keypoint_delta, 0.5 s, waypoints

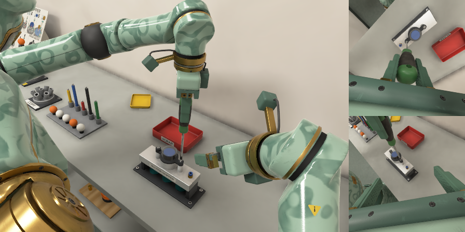R 122 344 370, -24 66 71, 95 0 31, 110. L 41 337 502, 0 100 1, 2 -1 100, 32. Base. Camera 614, 3 57 82, 100 -5 0

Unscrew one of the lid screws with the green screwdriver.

R500500500496500499505500502 L501493500498501469503501532 B500500500
